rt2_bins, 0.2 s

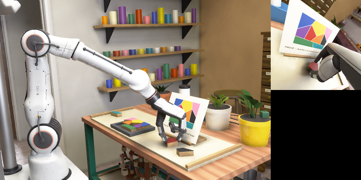R 536 -206 42, 0 0 -100, 87 -50 0, 21, tips 21 36 177, 21 93 178, 9 62 105, -14 57 94, -30 55 84. Base. Camera -204 -1054 483, 54 82 -20, 83 -56 -4

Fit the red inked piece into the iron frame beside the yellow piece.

0 129 128 128 128 128 128 247 128 133 127 128 123 127 128 127 124 128 128 125 129 128 125 128 128 128
